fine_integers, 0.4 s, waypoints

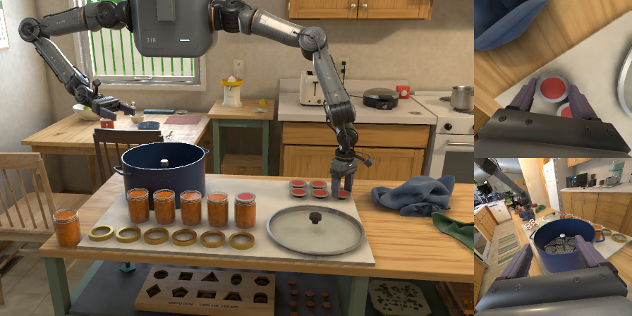R 238 -154 273, 41 89 -21, 91 -42 0, 84. L 322 673 37, 0 0 -100, 75 -66 0, 64. Base. Camera 1730 491 665, -93 -13 -34, -14 99 0
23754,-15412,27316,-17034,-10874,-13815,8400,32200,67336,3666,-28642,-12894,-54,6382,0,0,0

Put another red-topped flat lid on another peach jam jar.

23754,-15411,27317,-17034,-10875,-13815,8400,37426,58836,13533,-28600,-12886,-6,5382,-2,13,0
